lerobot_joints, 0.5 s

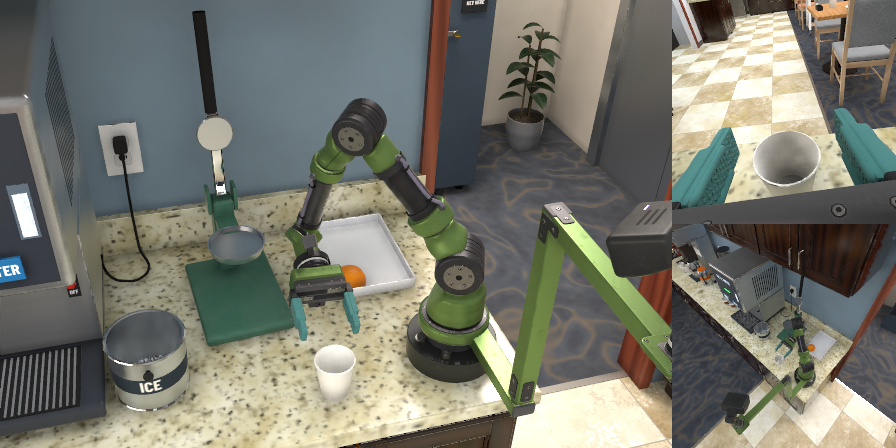R joints 25 32 -16 130 15 115 -32, 244 14 131, 2 97 -24, 100 0 7, 84. Camera 490 976 1040, -21 -79 -57, -97 26 0
{"j1.pos": 25.2, "j2.pos": 32.1, "j3.pos": -15.5, "j4.pos": 129.9, "j5.pos": 14.6, "j6.pos": 115.4, "j7.pos": -32.0, "grip.pos": 89}

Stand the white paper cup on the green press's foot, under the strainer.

{"j1.pos": 27.7, "j2.pos": 37.3, "j3.pos": -15.4, "j4.pos": 131.8, "j5.pos": 17.3, "j6.pos": 115.8, "j7.pos": -34.3, "grip.pos": 89}
